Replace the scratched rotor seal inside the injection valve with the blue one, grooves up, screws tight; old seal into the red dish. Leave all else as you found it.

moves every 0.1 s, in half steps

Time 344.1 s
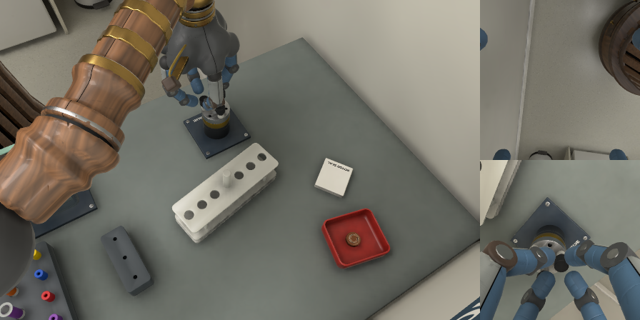C560 R485639367500600500446500584022t500479679i521500679m500521679r478500679e438584275 L459645491501600499494499400195t500610679i610500679m500390679r390500679e399618565

R516498487500414500500e503496504
R516500489500414500500e500494498
R516500489500412500500
R517498491500412498500
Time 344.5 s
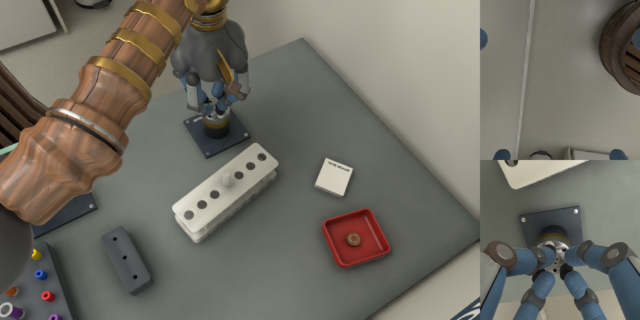C560 R489640365500600499405500532022t500479679i521500679m500521679r478500679e438583276 L459645491501600499494499400195t500610679i610500679m500390679r390500679e399618565

R515498493500412498500
R511498496500410500500e502496502
R510498498500410500500e505492505
R506498499500410500500e502496502
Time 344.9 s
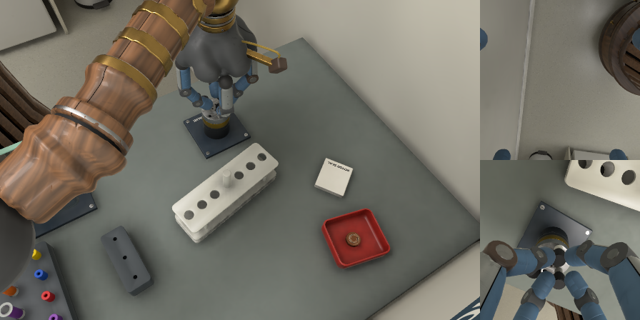C560 R492639364500600499406500465022t500479679i521500679m500521679r478500679e438582276 L459645491501600499494499400195t500610679i610500679m500390679r390500679e399618565

R502500500502408500500
R500502500502406500500e500500500
R498508498500428498500
R498516498500466498500
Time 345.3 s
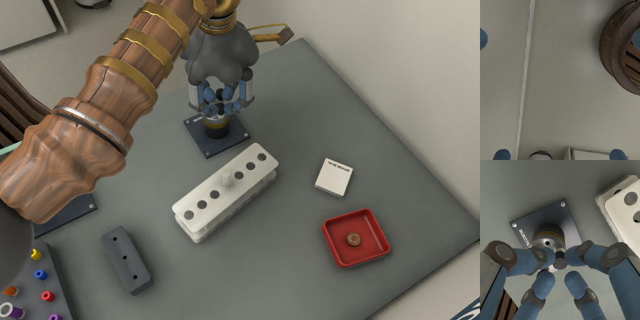C560 R493641364501600500441500419022t500479679i521500679m500521679r478500679e438582276 L459645491501600499494499400195t500610679i610500679m500390679r390500679e399618565

R498516498
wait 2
Rr497501502
Rr496501502
Rt500505500i495500500m500495500r502501502
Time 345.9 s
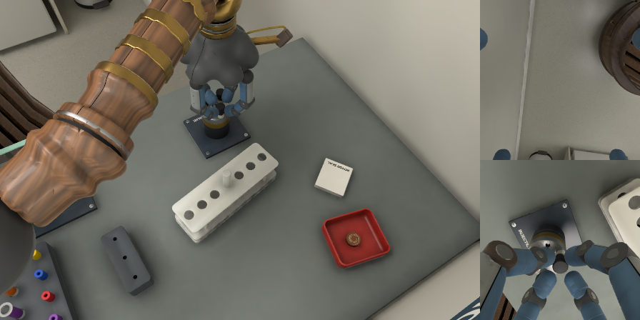C560 R493642364500600500442500418022t500479679i521500679m500521679r481499678e438583276 L459645491501600499494499400195t500610679i610500679m500390679r390500679e399618565

hold
Rr503501501
Rt500502498i494500497m500495497r503500498
Rt500507496i488500493m500489493r509500494
Rt500509494i485500490m500485491r513500491
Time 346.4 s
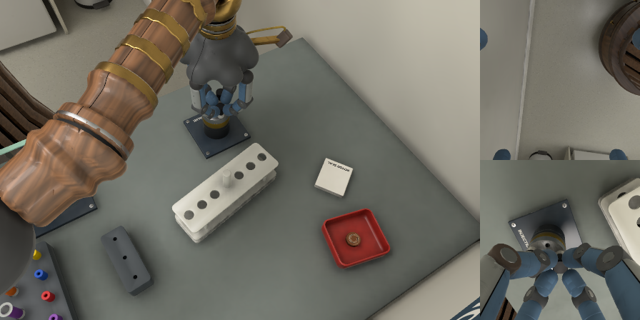C560 R493642364501600500442500419014t500483678i517500679m500517678r484499678e438583276 L459645491501600499494499400195t500610679i610500679m500390679r390500679e399618565

R498500498500522500500t500506496i489501493m500490494r510501494
R498498498500560500500t500506497
R498498498500586500500t500507496i488501493m500489494r510500494e503504504
R498498498500592500500t500508495i486501492m499488493r512500493
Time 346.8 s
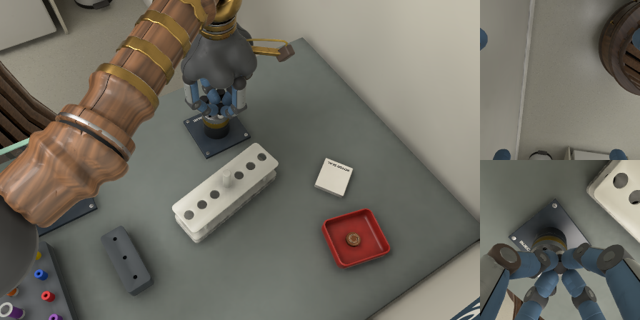C560 R493643364500600500415500447013t500484678i517499678m500516678r484500677e438584276 L459645491500600499494499400195t500610679i610500679m500390679r390500679e399618565

R498498498500594500500t500509495i485501491m499486492r514500492e503504504
R498498498500594500500t500510495i484501491m499485492
R498498498500594500500e503504504
R498498498500594500500
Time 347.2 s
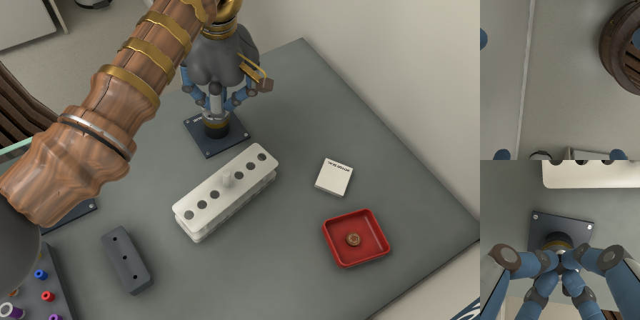C560 R493643364500600500401500515012t500484678i516499678m500516678r484500677e438585276 L459645491500600499494499400195t500610679i610500679m500390679r390500679e399618565

R498498498500594500500
R496498499500594500500e503506504
R496498499500594500500
R498498498500594500500
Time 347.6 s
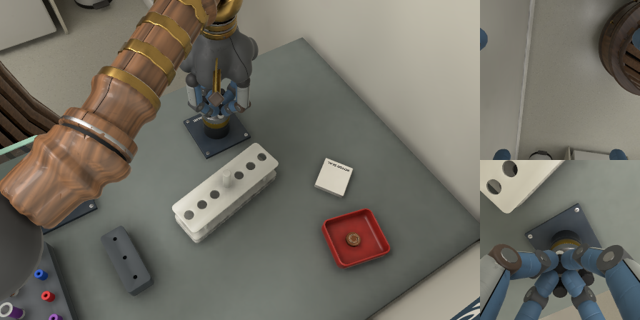C560 R493643364500600500436500577012t500484678i516499678m500516678r484500677e438587277 L459645491501600499494499400195t500610679i610500679m500390679r390500679e399618565

R498500498500592500500t500509495i486501493m499486492r513499493e503506506
R498500498500592500500t500505497i492501496m499492495r507499496
R498500498500594500500t500502498i496501498m499495497r504499498
R498500498500594500500e503510506
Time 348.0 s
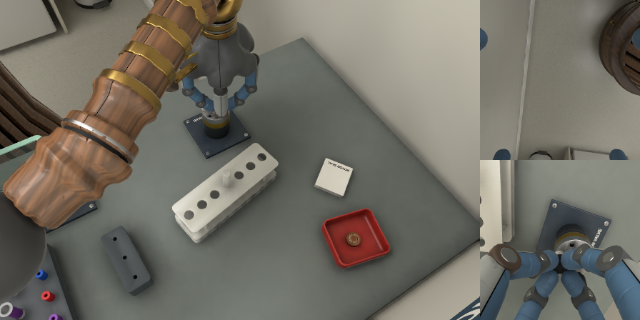C560 R493642364500600500502500600012t500484678i516499678m500516678r484499677e438589277 L459645491501600499494499400195t500610679i610500679m500390679r390500679e399618565

R498500498500594500500
R498500498500594500500t500503499e500512502
R498500498500594500500
R498500498500594500500r505499497e500510502
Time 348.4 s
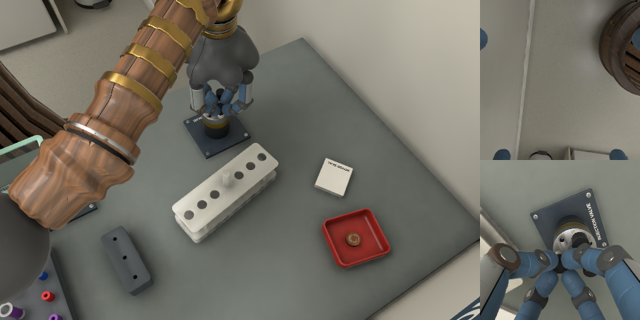C560 R493642364500600500567500574013t500484678i516499678m500516678r484500677e439591278 L459645491501600499494499400195t500610679i610500679m500390679r390500679e399618565

R498500498502594500500m499495498
R498500498502594500500e501510504
R498500498500594500500
R498500498500594500500
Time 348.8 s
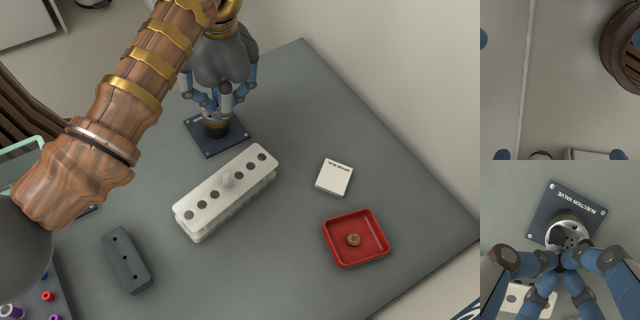C560 R493642364500600500599500512012t500484677i516499678m501516678r485500676e438593278 L459645491501600499494499400195t500610679i610500679m500390679r390500679e399618565

R498502498500594500500i496502498r504498499e501518506
R498504498500594500500e501512504
R496504499500594500500t500502499i498502499m498497498
R496504499502594500500e499518504
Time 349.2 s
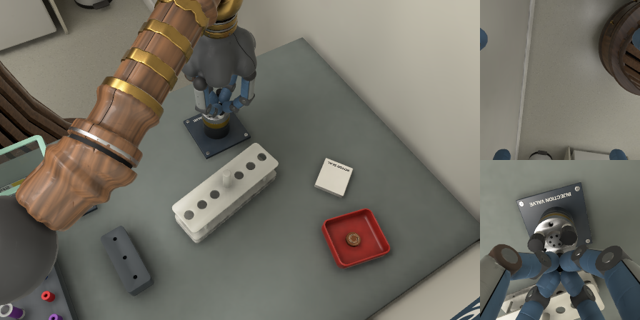C560 R493642364500600500582500443008t500486677i514499677m501513677r487501676e439596279 L459645491501600499494499400195t500610679i610500679m500390679r390500679e399618565

R496506499502594500500i496501498m499497498r502499499
R496506499500594500500t500502499i495500498m499496498r503499499e501518508
R498506498500594500500i494501498m499495498r504499498
R498506498500594500500t500503498i494502497m499494497r505499497e499520504
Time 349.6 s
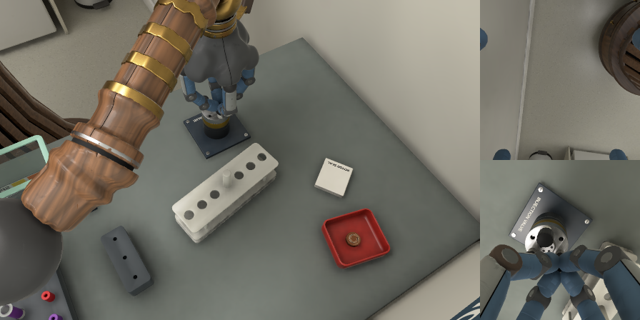C560 R493642364500600500525500403006t500487676i512498676m501512676r488502676e438599280 L459645491501600499494499400195t500610679i610500679m500390679r390500679e399618565

R498506498500586500500t500504498i493502496m499494496r506498496
R496506499500554500500i492503496m498493496r507498496
Rt500505497i491503495m498492495r509498495
Ri490503494m498491495r510498495
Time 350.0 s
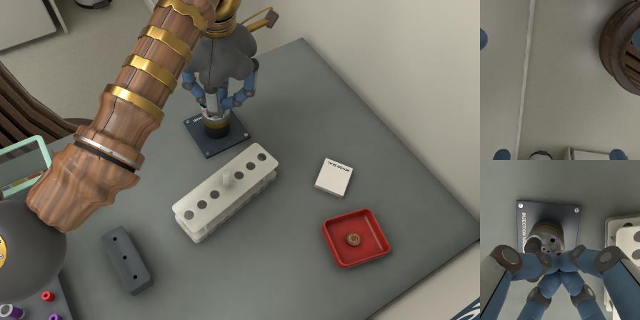C560 R493642364501600500483500401005t500487676i512497676m502512675r488502676e438601280 L459645491500600499494499400195t500610679i610500679m500390679r390500679e399618565

Rt500506497i489503494m498490494r511498494
Rt500506497m498489494
R498498500t500502498i493503496m498494496r506498496e501486496
R498490500500494502500t500496501i502503500m498503500r498498500e505464493
R498488498500464502500t500491503i509502503m498509503r492498503e502456487
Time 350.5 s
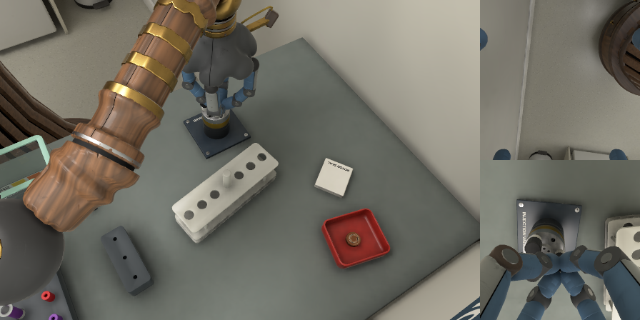C560 R493641364500600500485500401005t500487676i512499676m502512675r488501675e439597279 L459645491500600499494499400195t500610679i610500679m500390679r390500679e399618565

R498488498502434500500i509501503r491499503e501466492
R494492499502418500500t500494502m499507503e499482494
R488496500500410500500e500494498
R482498501500404500500e500492498
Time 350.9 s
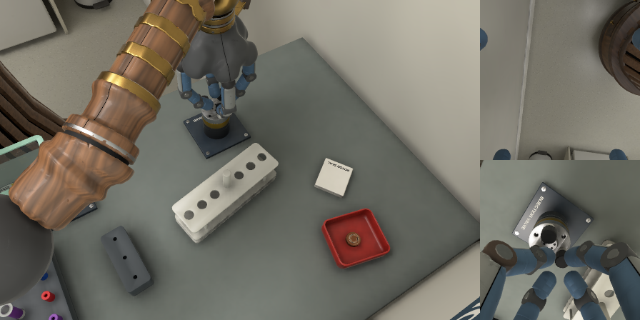C560 R492640365500600500542500409022t500479679i521500679m500521679r479500678e438592278 L459645491501600499494499400195t500610679i610500679m500390679r390500679e399618565

R476498504500400500500e497492494
R469498508500400500500e497494494
R467498510500400500500e500500500
R472500511500398500500e503498504
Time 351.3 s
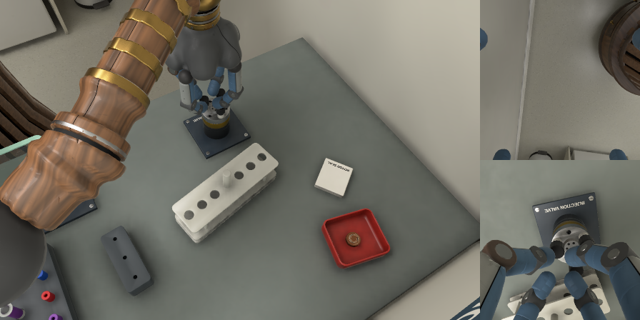C560 R486639366500600500593500464023t500478679i521500679m500521679r479500678e438591276 L459645491500600499494499400195t500610679i610500679m500390679r390500679e399618565

R477500510500398502500e502496502
R483498507500402502500e502492500
R489498504500404500500e502494502
R492498501500404500500e502494502
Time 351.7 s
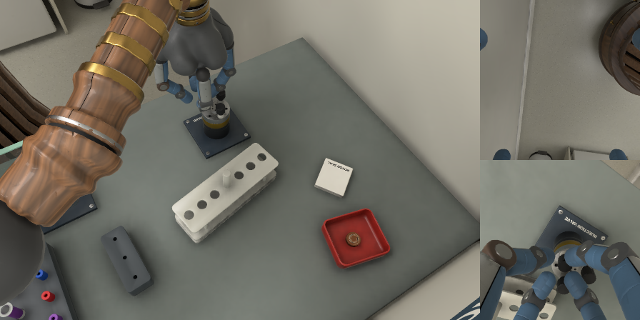C560 R482640368500600500592500538023t500478679i521500679m500521679r479500678e438589276 L459645491500600499494499400195t500610679i610500679m500390679r390500679e399618565

R496500501500406500500e502496502
R498500500500406500500
R498498498500406500500
R498498498500408500500e502492502
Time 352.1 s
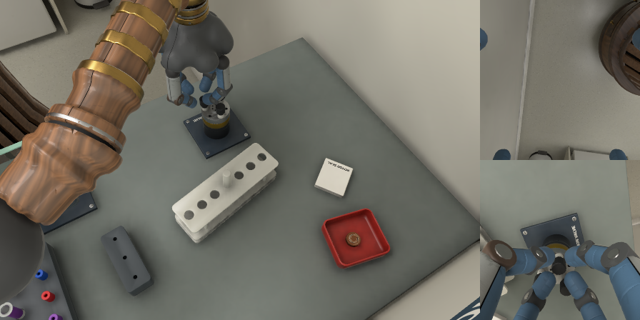C560 R482640369500600500544500590023t500478679i521500679m500521679r479500678e438589276 L459645491501600499494499400195t500610679i610500679m500390679r390500679e399618565

R498500498500408500500
R498500498500406500500
R498498498500406500500e503496504
R498498498500408500500
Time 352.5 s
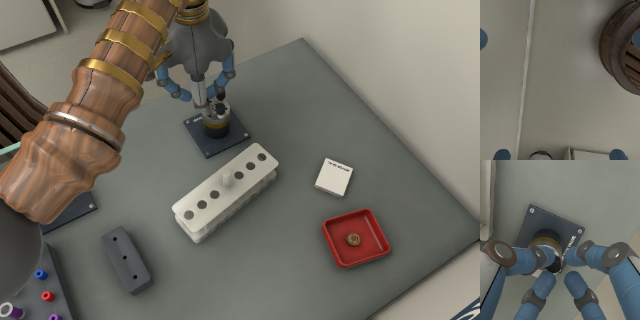C560 R482640369499600500474500597023t500478679i521500679m500521679r479500678e438587276 L459645491501600499494499400195t500610679i610500679m500390679r390500679e399618565

R498498498500408500500e502490502
R498500498500406500500
R498498498500406498500
R498498498500406500500e500498498
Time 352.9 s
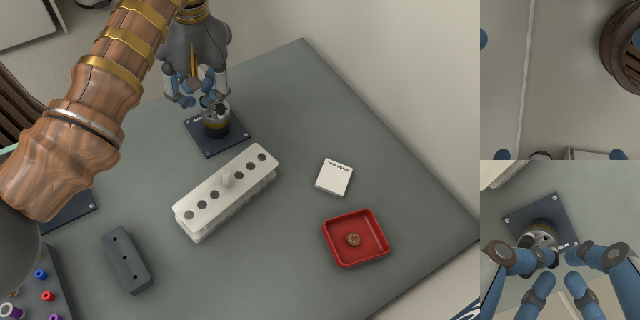C560 R482640369500600499417500556023t500478679i521500679m500521679r479500678e438586276 L459645491500600499494499400195t500610679i610500679m500390679r390500679e399618565

R502498500500408500500
R506498501500408500500e505494505
R508500501502406500500
R508500499502406500500e503496504
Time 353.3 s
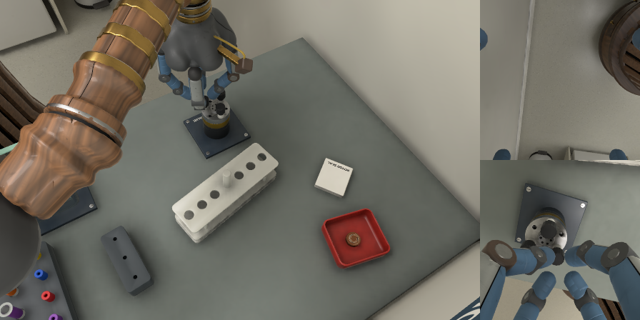C560 R484640369500600499401500488023t500478679i521500679m500521679r479500678e439585277 L459645491501600499494499400195t500610679i610500679m500390679r390500679e399618565

R506500499500408500500e502496502
R502500500500408498500
R498502498500408500500e500498498
R495508497500438500500
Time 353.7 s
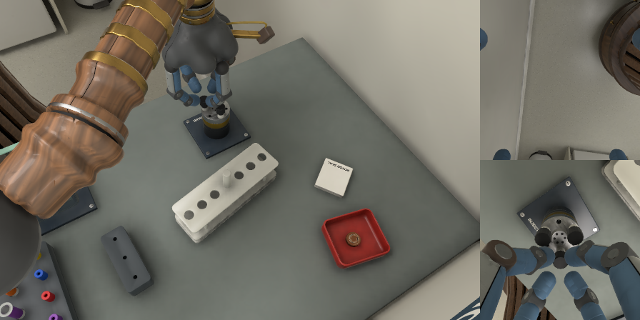C560 R485640369500600500432500426023t500478679i521500679m500521679r479500678e439584277 L459645491501600499494499400195t500610679i610500679m500390679r390500679e399618565

R498516498502476500500
R498514498
hold
hold
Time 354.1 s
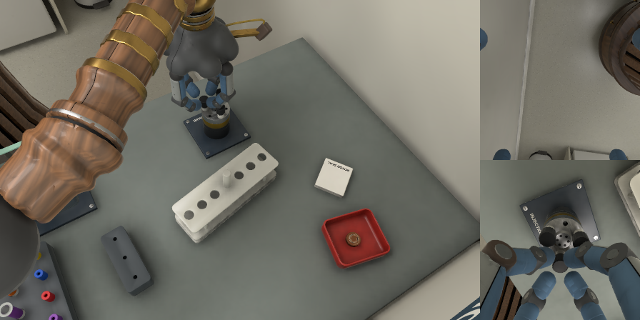C560 R484642369500600500441500420023t500478679i519500678m500521679r479500678e438585276 L459645491501600499494499400195t500610679i610500679m500390679r390500679e399618565

Rt500501500i501500501m500499500
Rt500505500i497500501m500495500r504500500
hold
Rt500505500i502500501
Rt500501499i498500499m500497498r502500499
Rt500505496i491500495m500491494r507500495
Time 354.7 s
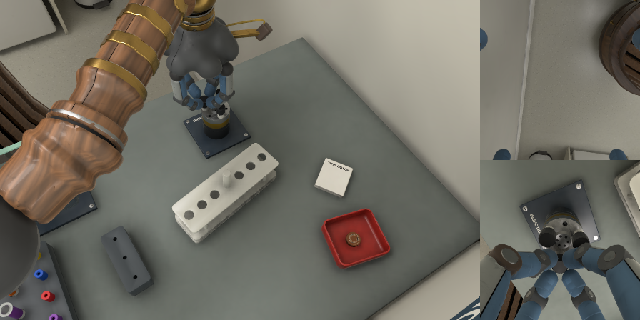C560 R485642369500600500440500420015t500483679i518500678m500517679r482500678e438585276 L459645491500600499494499400195t500610679i610500679m500390679r390500679e399618565

Rt500509494i485500492m500486491r513500492
Rt500507496i489500494m500490494r509500495
R498498500500504500500r507500496
R498498500500532500500t500504498i492500496m501494497r505500498
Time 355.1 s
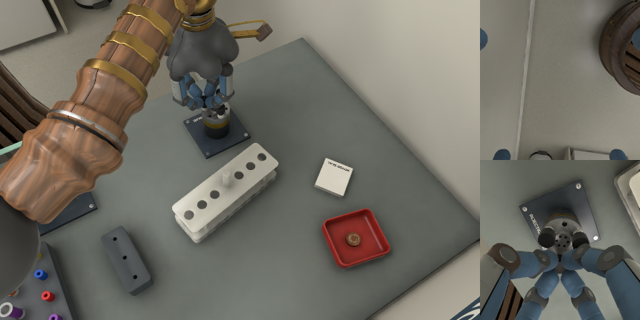C560 R485643369500600500439500420012t500483678i516500678m500516677r484500677e438585276 L459645491501600499494499400195t500610679i610500679m500390679r390500679e399618565

R498498498500570500500t500503499i494500497m501496498r502499499
R498500498500590500500t500502499m500496498e503504506
R498500498500594500500m499496498
R498500498500594500500i494502497m498496498r502498499
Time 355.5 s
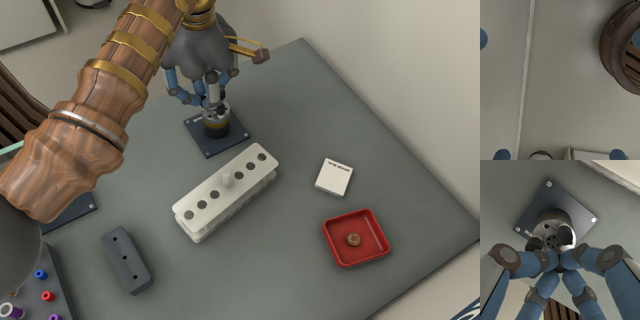C560 R485642369500600500405500470011t500484677i515498677m501515677r485501676e438587276 L459645491501600499494499400195t500610679i610500679m500390679r390500679e399618565

R498502498500594500500e503508506
R498502500500594500500i497503498
R498504500500594500500m497498499r502498499e503504504
R498504500500594500500
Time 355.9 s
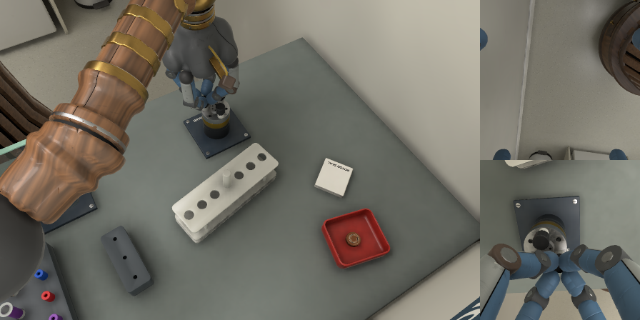C560 R485642369500600500408500540009t500485677i513498676m502514676r485501676e438588277 L459645491501600499494499400195t500610679i610500679m500390679r390500679e399618565

R498504500500594500500i499504500
R498504500500594500500i498501499m499497499r502500499
R498504498500594500500i499501500e500510502
R498504498500594500500
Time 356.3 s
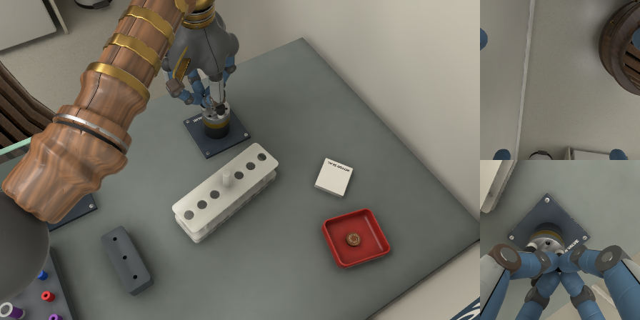C560 R485642369500600500457500590007t500485677i512498675m501513676r486501675e439590277 L459645491501600499494499400195t500610679i610500679m500390679r390500679e399618565

R500504498500594500500r501499500
R500504498500594500500e500512502
R500506498500594500500t500502499i497502499m499497499r502499499
R497506496500594500500t500501500i498502500m499499500r501499500e501510504
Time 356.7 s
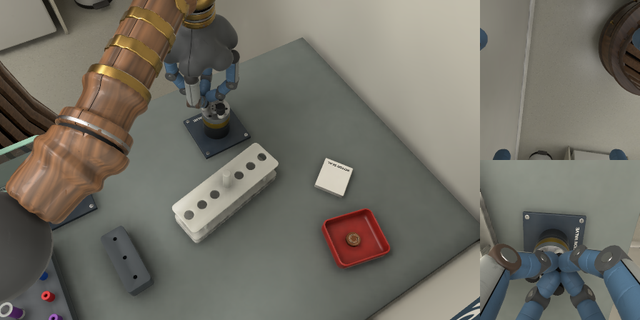C560 R485642369500600500527500596006t500485677i512498675m502512675r487501675e439592278 L459645491501600499494499400195t500610679i610500679m500390679r390500679e399618565

R497506496500594500500t500502499i497502499m498498499r502499499
R497506496500594500500i496502498m498497498r504498498
R497506496500594500500t500503498i495502497m498495497r505498497e498514500
R497506496500594500500t500504498i494502497m498494497r506497497
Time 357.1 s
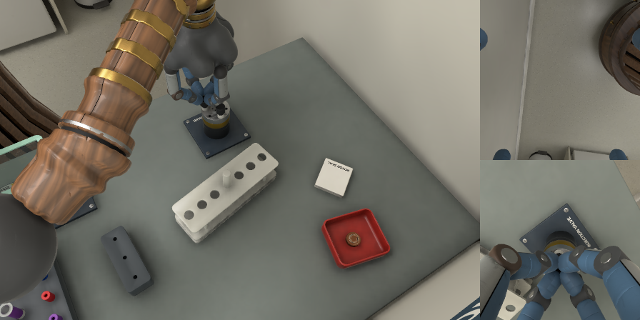C560 R485642369500600500584500555006t500486676i511498675m502511675r487503675e439594278 L459645491500600499494499400195t500610679i610500679m500390679r390500679e399618565

R497506496500594502500t500505497i493502496m498493496r507497496
R497506496500594502500i492502496m498492496r508497496e498518502
R495506497500594500500t500505497i491502495m498491495r509497495
R495506497500594500500t500506497i490502494m498490494r510497494
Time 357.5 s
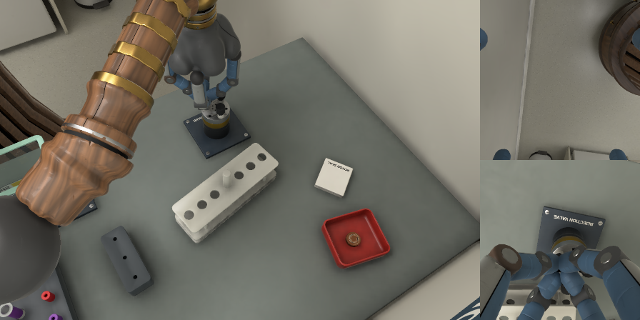C560 R485642369500600500599500486004t500487676i511498675m502511675r487503675e439597279 L459645491501600499494499400195t500610679i610500679m500390679r390500679e399618565

R495506497500594500500m498489494r511497494e499516504
R495506497500594500500i489502494
R496506499500594500500
R496506499500594500500e499520504
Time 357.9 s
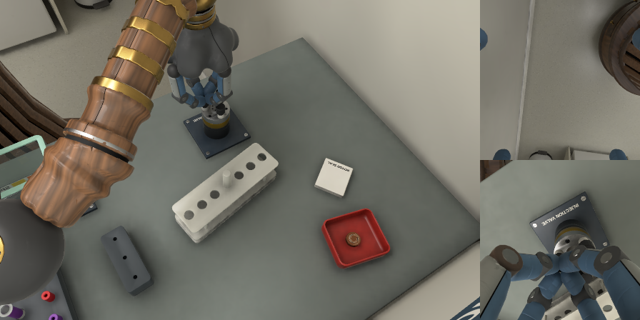C560 R485642369500600500566500425003t500488675i512498675m503511676r487504675e438600280 L459645491501600499494499400195t500610679i610500679m500390679r390500679e399618565

R496506499500594500500
R496506499500594500500e499520506
R496506501500594500500
R496506501500580500500e499520506
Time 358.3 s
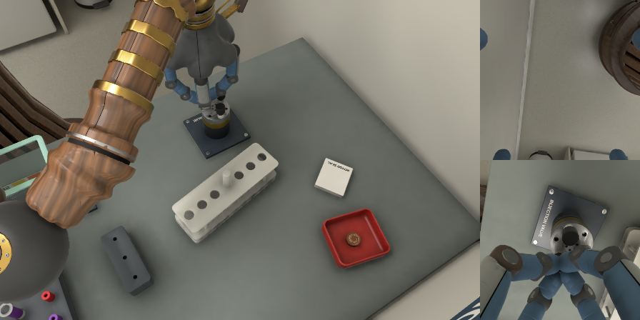C560 R485642369501600500500500400003t500488675i512498676m503511676r487504675e438604281 L459645491501600499494499400195t500610679i610500679m500390679r390500679e399618565

R496506501500544500500
hold
hold
Rt500505497
Rt500502498i493502495m497493495r507496495
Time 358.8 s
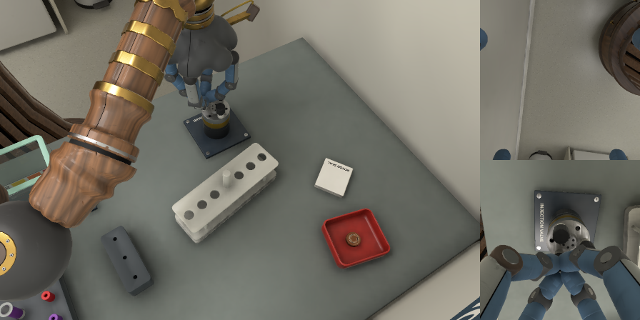C560 R485642369501600500481500402003t500488675i512498676m503511676r487504675e438605282 L459645491501600499494499400195t500610679i610500679m500390679r390500679e399618565

Rt500495501i502502500m497503500r498496500
Rt500489503i510502503m497511503r491496503
Rt500489504i512502504m497513504r489497504
Ri513502504m497513504r488498504
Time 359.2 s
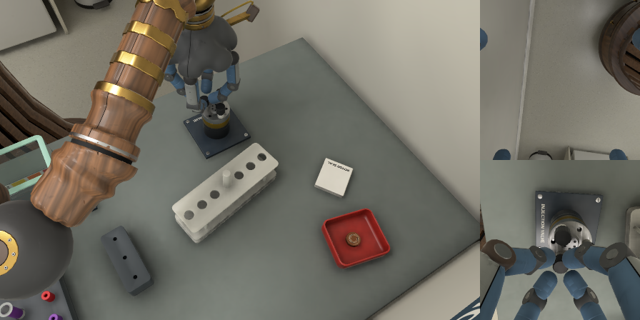C560 R485643369501600500481500402023t500478678i520499678m500521678r479500678e438605282 L459645491500600499494499400195t500610679i610500679m500390679r390500679e399618565

Ri508501503m499507502r495499502
Ri504501501m500502500
Rm501499500
R499492496e501486496
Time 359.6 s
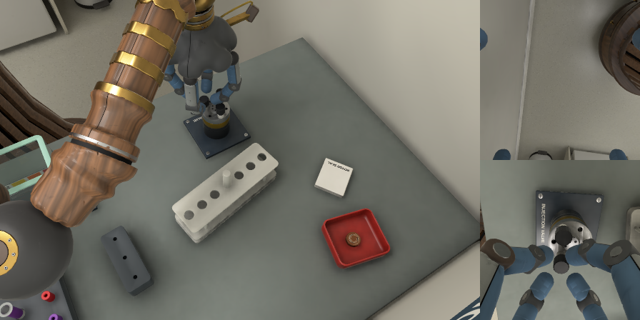C560 R484642369501600500481500402028t500476679i523499678m500525679r476500679e438605282 L459645491501600499494499400195t500610679i610500679m500390679r390500679e399618565

R500486498i503501502m500499500e505472495
R498480498e505468493
R496480499i501500501e505466493
R498480498i499500500e505464495
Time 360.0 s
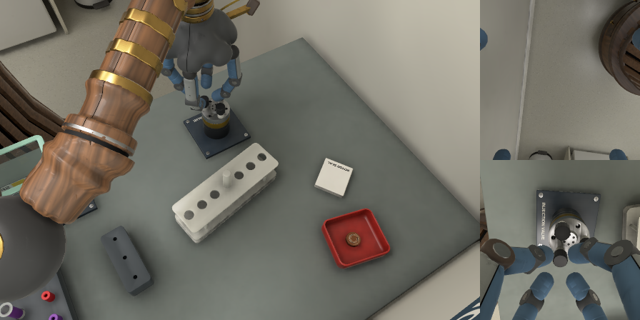C560 R485639369501600500481500402028t500476679i526500680m500524679r476500679e439598280 L459645491500600499494499400195t500610679i610500679m500390679r390500679e399618565

R498480498i498500499e503464491
R498486498e501476494
R498494498
hold
hold
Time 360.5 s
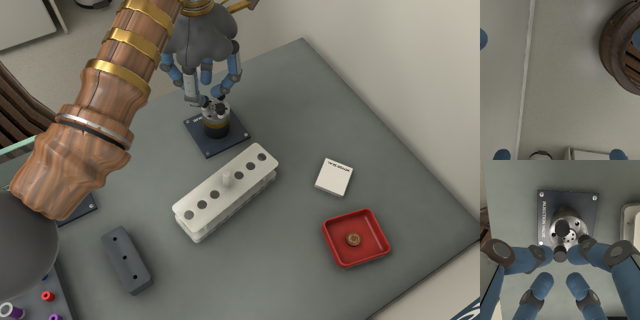C560 R485636369501600500481500402028t500476679i524500679m500524679r476500679e439593279 L459645491501600499494499400195t500610679i610500679m500390679r390500679e399618565

R498472498502498500500t500499500i501500500m500501500r499500500e503454495
R496446499502492500500t500493500i507500500m500507500r493500500e502406487
R491428497500468500500t500488500i512500500m500512500r488500500e498374486 Le502498500
R489426496500444500500t500484500i517500500m500516500r483500500e490364492
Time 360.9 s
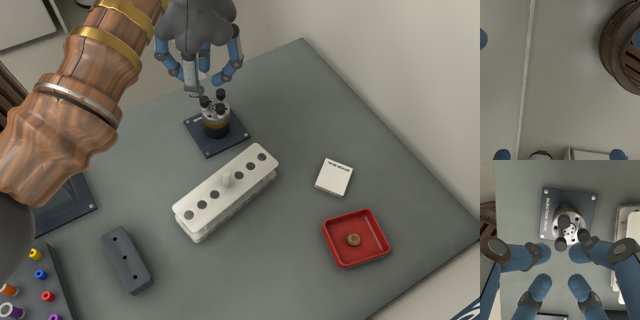C560 R484627369501600500492500400039t500470679i529500679m500529679r471500679e439575277 L459645491500600499494499400195t500610679i610500679m500390679r390500679e399618565

R489436496500428502500t500482500i518500500m500518500r482500500e486398492
R487452496500420502500t500485500i516500500m500516500r484500500e491452496
R487464496502418502500t500491500i510500500m500510500r490500500
R487470494500418500500e497498496
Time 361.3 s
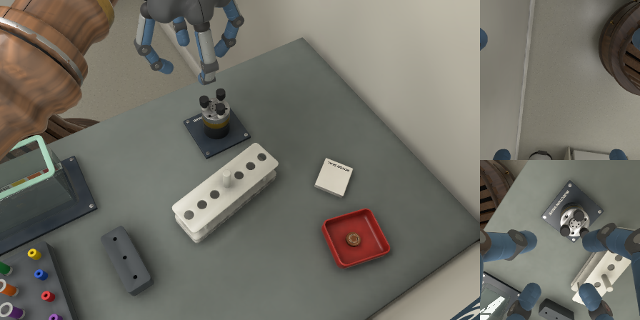C560 R482615369500600500549500413077t500451679i548500679m500548679r452500679e437561275 L459645491500600499494499400195t500610679i610500679m500390679r390500679e399618565

R487474494500418500500e491468497
R485476497500424500500e494474499
R489484498500454500500e500496502
Re503500504
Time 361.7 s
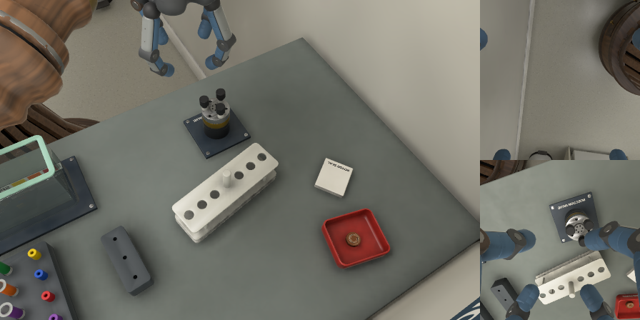C560 R479611368500600500585500448079t500450679i550500679m500549679r450500679e436557275 L459645491501600499494499400195t500610679i610500679m500390679r390500679e399618565

R500500498500498502500
hold
hold
hold
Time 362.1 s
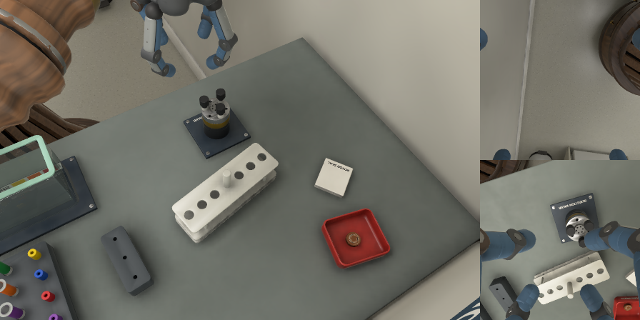C560 R480611368499600501586501449079t500450679i550500679m500549679r450500679e436557275 L459645491500600499494499400195t500610679i610500679m500390679r390500679e399618565

hold
hold
hold
hold
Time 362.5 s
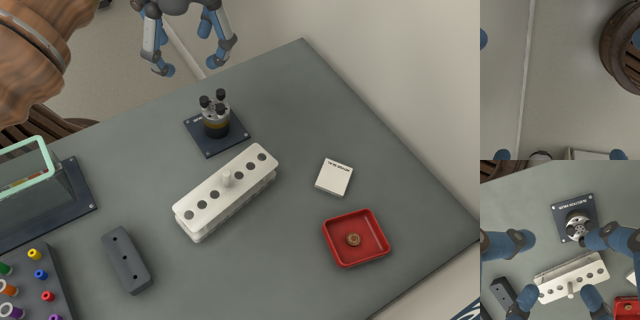C560 R480611368499600500586501449079t500450679i550500679m500549679r450500679e436557275 L459645491501600499494499400195t500610679i610500679m500390679r390500679e399618565

hold
hold
hold
hold
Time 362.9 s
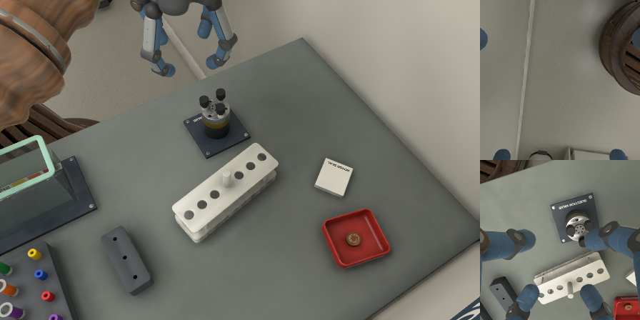C560 R480611368499600500586501449079t500450679i550500679m500549679r450500679e436557275 L459645491500600499494499400195t500610679i610500679m500390679r390500679e399618565

done
